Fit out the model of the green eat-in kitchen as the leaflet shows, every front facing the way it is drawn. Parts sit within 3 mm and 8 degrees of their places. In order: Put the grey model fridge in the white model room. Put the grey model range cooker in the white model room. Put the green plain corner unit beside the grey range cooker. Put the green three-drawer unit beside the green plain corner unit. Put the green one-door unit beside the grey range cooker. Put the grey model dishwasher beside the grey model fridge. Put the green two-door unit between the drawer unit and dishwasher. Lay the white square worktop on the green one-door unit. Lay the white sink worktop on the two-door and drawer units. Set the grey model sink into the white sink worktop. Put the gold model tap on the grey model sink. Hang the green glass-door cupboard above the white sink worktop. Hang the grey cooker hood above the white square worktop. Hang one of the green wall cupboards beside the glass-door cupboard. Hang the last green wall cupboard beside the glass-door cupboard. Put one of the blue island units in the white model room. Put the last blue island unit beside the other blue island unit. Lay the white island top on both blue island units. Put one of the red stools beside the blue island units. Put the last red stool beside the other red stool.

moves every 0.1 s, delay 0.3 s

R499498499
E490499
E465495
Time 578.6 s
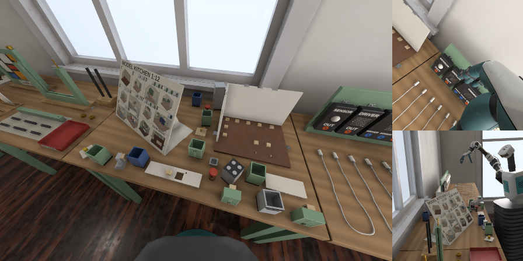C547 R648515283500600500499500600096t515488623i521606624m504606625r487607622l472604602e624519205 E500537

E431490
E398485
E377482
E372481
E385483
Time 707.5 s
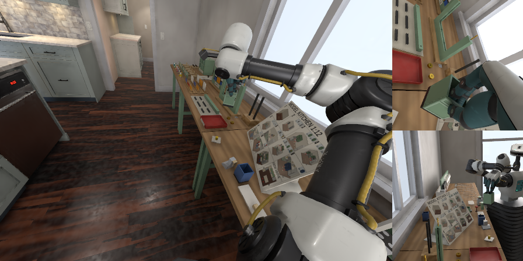C538 R547546385524597506531486594000t515538624i524552626m507554625r490542556l478542551e590514305 E455530

B457543466
B454546464
B453547463
B454545464
B457542466
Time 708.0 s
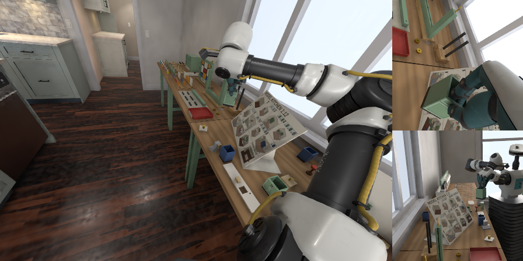C537 R547545385524597507531486594000t515538624i524552626m507554625r490542556l478542551e588515309 E455530

B461538470
B468532475
B476524481
B484515488
B493505495
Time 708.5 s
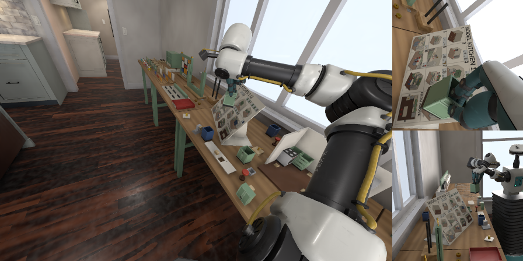C537 R547546386524597507531486594000t515538624i524552626m507554625r490542556l478542551e588515309 E455530

B494498497
B489494494
B479491489
B471488484
B463485480
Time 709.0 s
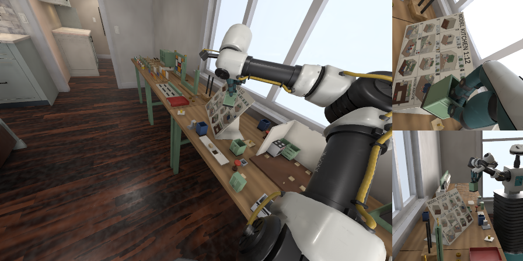C537 R547546386524597506531486594000t515538624i524552626m507554625r490542556l478542551e590515306 E455530

R502498496 B457483477
B451480474
B449479472
B447478471
B447478471
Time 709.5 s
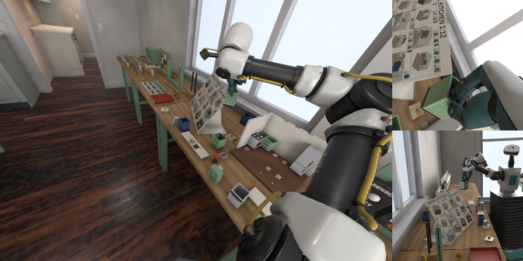C537 R548546385524597507531486594000t515538624i524552626m507554625r490542556l478542551e588516307 E455530

B447478471
B449480472
B453481474
B458483477
B465485480
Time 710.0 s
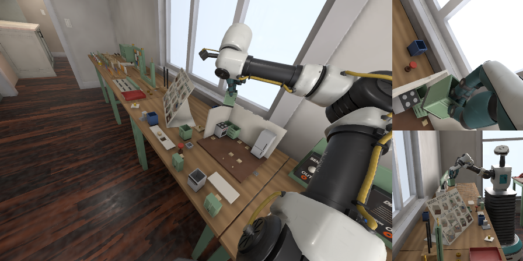C537 R547546385524597507531486594000t515538624i524552626m507554625r490542556l478542551e586515307 E455530

B472488484
B479491489
B488495494
hold
hold
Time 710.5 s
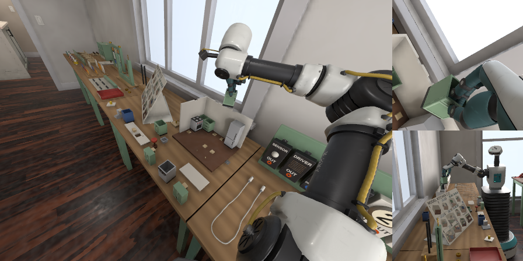C537 R547546385524597507531486594000t515538624i524552626m507554625r490542556l478542551e587515306 E455530

hold
Rt502510497r500501500
hold
hold
hold
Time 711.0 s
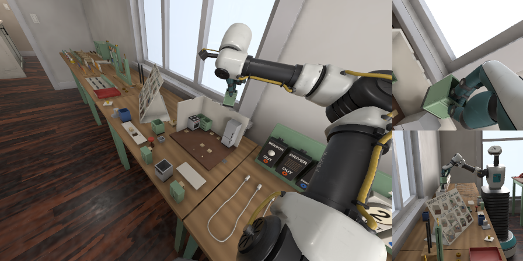C537 R547546385524597507531486594000t515538624i524552626m507554625r490542556l478542551e590514305 E455530

hold
R490506500500496500500
R480515501501490500500
R468524502501483500500
R461528503502478500500
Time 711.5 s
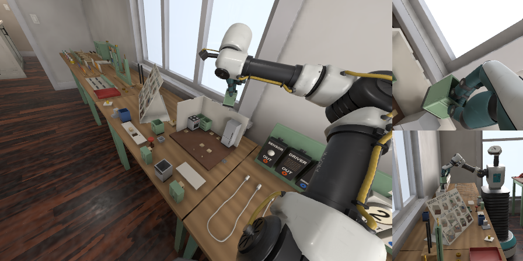C537 R547546385524597507531486594000t515538624i524552626m507554625r490543556l478542551e590515305 E455530

R456530503502472501500
R455531502502469501500
R456531502501467501500
R459531503502466501500
R461534505502466502500
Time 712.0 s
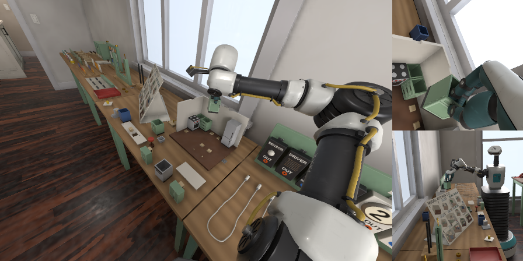C537 R530559387520597516498484599000t515538624i524552626m507554625r490543556l478542551e590521309 E455530

R465538508502467502500
R473543511501472502500
R481545513501477502500
R489544514501486502500
R494539513
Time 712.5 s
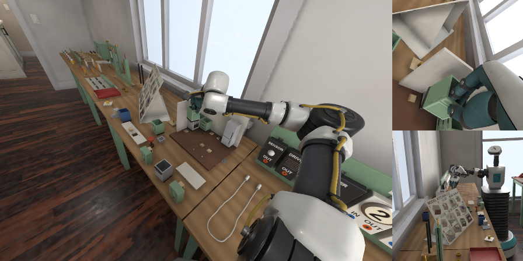C537 R511577390507597525447482583000t515538624i524552626m507554625r490543556l478542551e591535314 E455530

R497531511
R498523507500500500500
R499513504
hold
hold
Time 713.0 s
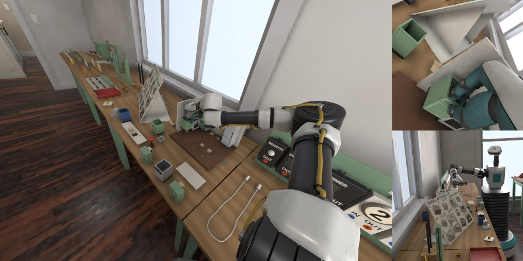C537 R506596397501596526434481573000t515538624i524552626m507554625r490543556l478542551e586535318 E455530

hold
hold
R501499501
R501501504501499500500
R501503504
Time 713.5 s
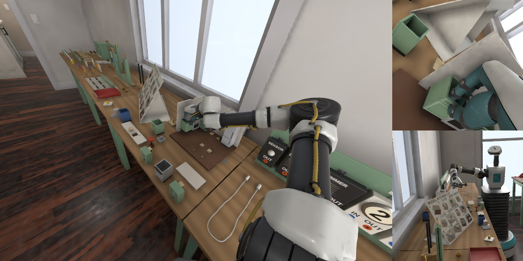C537 R506599398501597526434481573000t515538624i524552626m507554625r490543556l478542551e584534319 E455530

R500504501
R500504499
R500504498
R500504498
R500504498
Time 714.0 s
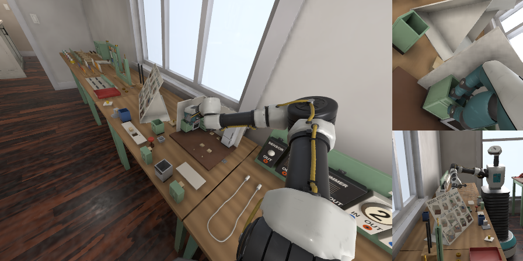C537 R506601399501596527434481572000t515538624i524552626m507554625r490543556l478542551e582533320 E455530

hold
hold
hold
Rt501508497i499496498m499496498
Rt500503499i500499499m500499499
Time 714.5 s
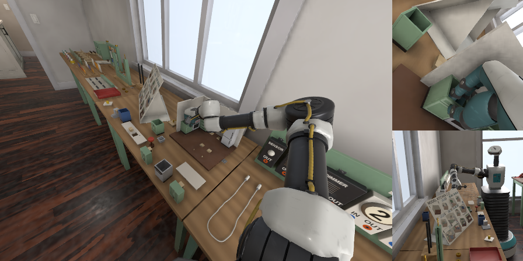C537 R506603399501596527434480572000t515538624i524552626m507554625r490543556l478542551e582534320 E455530

Rt500499500i500501500m500501500
Rt500497500i500503500m500503500
Rt500495500i500505500m500505500
Rt500493500i499509500m500507500r500499502l501498504
Rt500497500i500507500m500505500r500498506l500499503
Rm500502500r500499504l500498505
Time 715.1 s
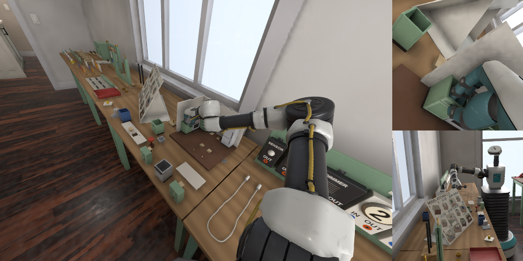C537 R506603399501596527434481572003t515536624i524554626m506555625r490543556l478542551e582534320 E455530

Rl500500503
R500491499i500499500r500500502l500500503
R500484498i500499500l501500502
R499478492501499497500r500500502
R496478484502499494500r500500502l501500501
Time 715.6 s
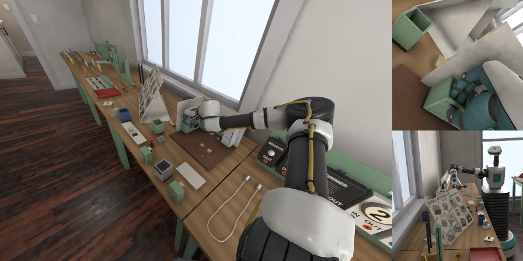C537 R506604399501596527434481572015t515532624i524562626m506561625r490541561l478540556e582534320 E455530

R490481471504497488500r500500502l500500501
R483486460506496484500r500500502l500500501
R477493452507495481500
R476498451507496482500r500499501
R479499456505497486500r500499501
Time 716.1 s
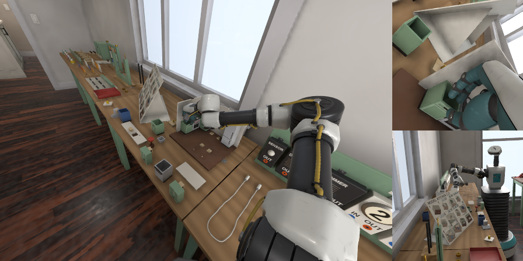C537 R505596394507595529431484571014t515532624i524561626m506561625r490541564l479540558e584532319 E455530

R483498464503498490500
R491497478502499495500l500499501
hold
hold
hold
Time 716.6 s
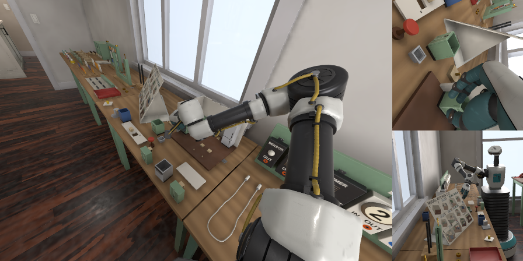C537 R496594374529587540424496565014t515532624i524561626m506561625r490540566l478540559e572516319 E455530

R499498499
hold
hold
B499503500
B494513499
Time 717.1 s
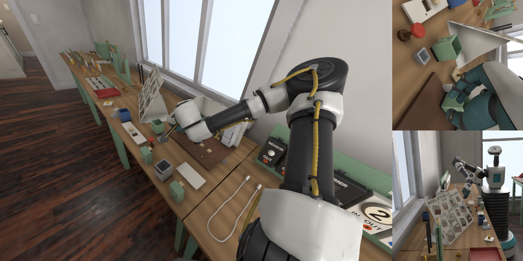C537 R495594372530586541424496565014t515532624i524561626m506561625r490540566l478539560e570514318 E455530

B488527499
B482540499
B479548499
B478550498
B480546498
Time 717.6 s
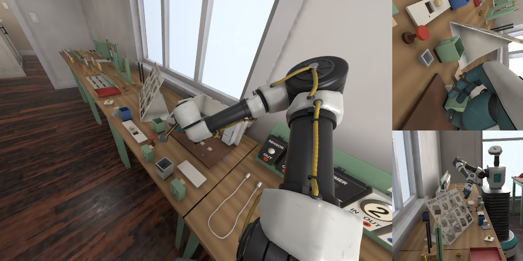C538 R495594371530587540424497565014t515532624i524561626m506561625r490540566l478539560e569513316 E455530

B484536499
B489524499
hold
hold
hold
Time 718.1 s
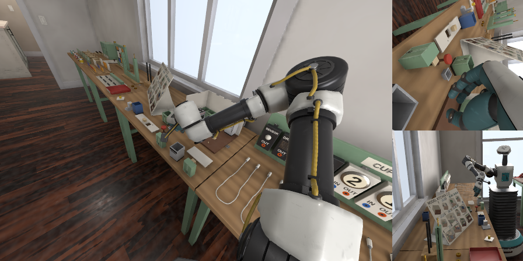C537 R495593373530586541424496565014t515532624i524561626m506561625r490540566l478539560e570514320 E455530

hold
hold
hold
hold
hold
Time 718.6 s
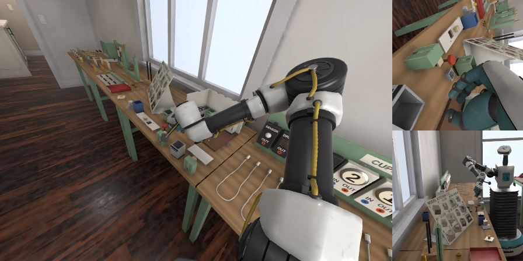C538 R495594372530587540424496565014t515532624i524561626m506561625r490540566l478539560e569514318 E455530

R499499498t500499500i500502500m500501500
R495499487501499497500m500502500
R491499476502498495500
R489502473503498493500
R490506478502499494500
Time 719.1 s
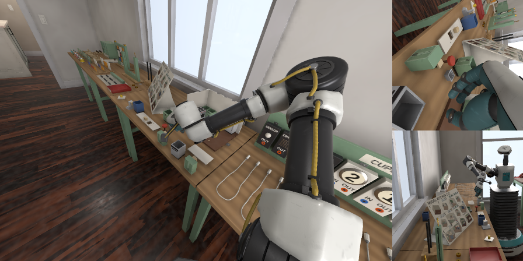C537 R495594372530586540424496565015t515532624i524561626m506562625r490540566l478539560e569514319 E455530

R493506488501499496500
R497502495
hold
hold
hold
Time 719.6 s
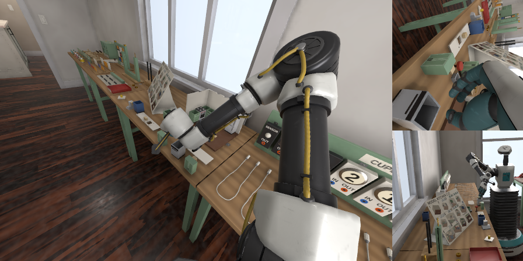C537 R491596363537582544422501563017t515531624i524563626m506563625r490540566l478539560e558505318 E455530

R499507498
R499517499
R500523499
R500520500
R500515499
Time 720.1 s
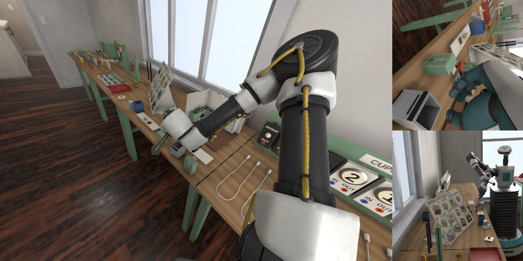C537 R491597363536582544422501563017t515531624i524563626m506563625r490540566l478539560e557505318 E455530

R500511498
R500506498
hold
hold
hold
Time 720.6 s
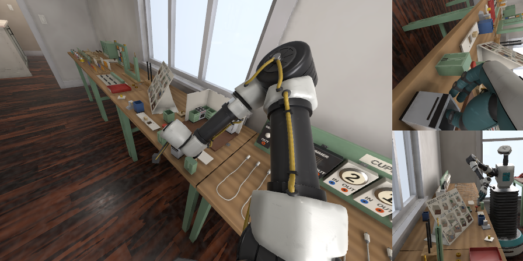C537 R491606363536582544422501563017t515531624i524563626m506563625r490540566l478539560e553510322 E455530

Rt500505500i500494500m500495500
hold
Rt500505500i500493500m500495500
Rt500504500i500493500m500495500
Rt500504500i500493499m500495500
Rt500504500m500494500
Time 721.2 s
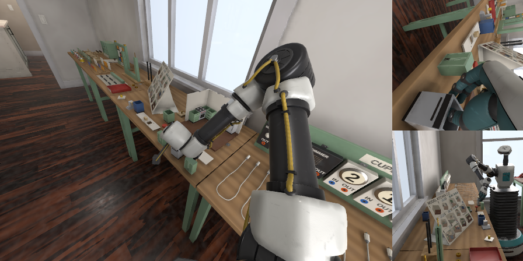C537 R491607363536582544422501563010t515534624i524559626m506560625r490540566l478539560e553511322 E455530

Rt501502499m500499499
Rt501507498i499496499m500498499r500500499l501501499
Rt502511496i498495498m499497497r500500497l501501497
hold
R500497499t501511496i498494498m499495498r500500497l501500497
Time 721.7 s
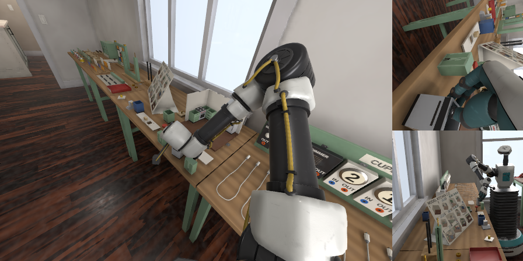C537 R491607363536582544422501563001t514537625i524552626m507554626r490540566l478539560e553511322 E455530

R501490499r500500497
R503482500m500495498r500500497l500500498
R506476500
R507476500m500496498r500500497l500500498
R505483500
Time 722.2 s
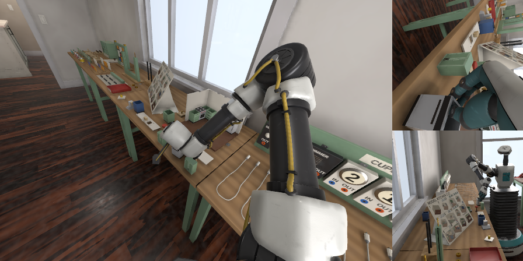C537 R491606363536582544422501563000t515538624i524552626m506554625r490540562l479540556e554510322 E455530

Rr500501497l500501498
hold
hold
R500498498r499501499l500501499
R502497500
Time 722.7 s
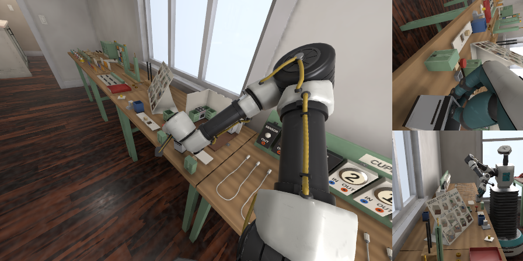C537 R493598363536582544422501563000t514538624i524552626m506553625r490540558l479540553e561510319 E455530

R510495509
R519492521500501500500t501510497r500502499l500501499
R530489533500502501500
R536485541501502501500
R539483543501503501500
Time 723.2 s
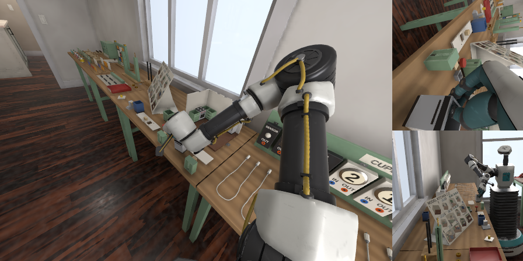C537 R495598365536582544422501563000t514538624i524552626m506553625r490541556l478541552e564511319 E455530

R539481544
R538481543500502501500
R538480544500503501500
R539480544501503501500
R539480544501503500500
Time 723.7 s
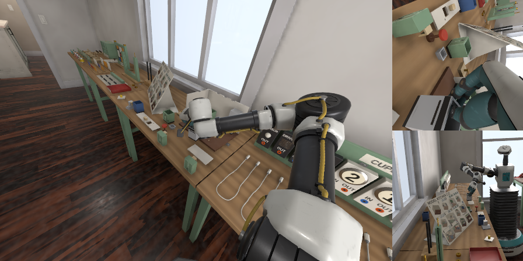C537 R511592384537583543424500565000t514538624i524552626m506553625r490543556l478542551e585532318 E455530

R540482544501503501500
R540483544501503501500
R541487544501504501500
R541492543501504501500
R540504539501504502500
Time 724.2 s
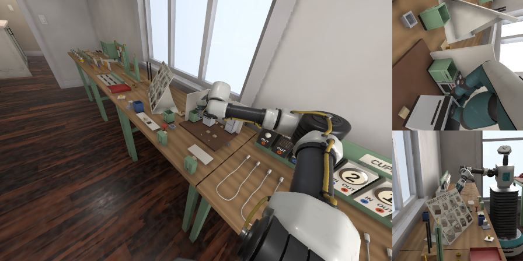C537 R529584406537584541428498569000t514538624i524552626m506553625r490543556l478542551e590540316 E455530

R537517532501503502500
R530531521
R522538510501501500500
R514536502
R510528499
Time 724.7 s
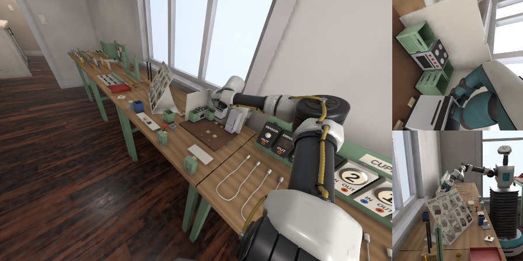C537 R549584426537585539432496573000t514538624i524552626m506553625r490543556l478542551e584531318 E455530

R505514498
R502505498
hold
hold
hold
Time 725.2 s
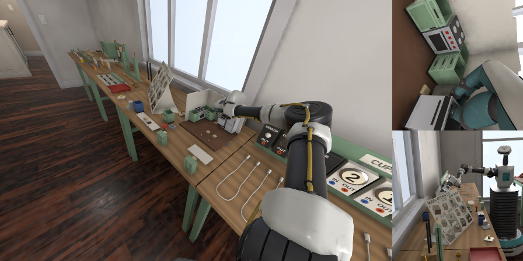C537 R556600430537584539433496574000t514538624i524552626m506553625r490543556l478542551e583537320 E455530

hold
hold
R500497496
hold
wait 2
R503500499500501500500
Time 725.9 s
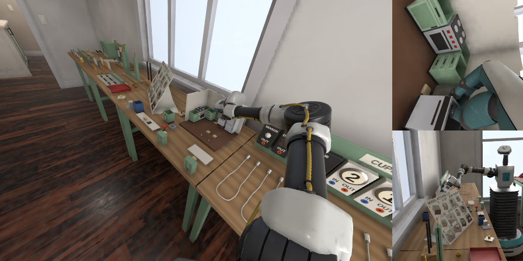C537 R556600430537584539433496574000t514538624i524552626m506553625r490543556l478542551e583537320 E455530

R505502500
R505503500
R502504499
R501504498
R500504497
R500504497
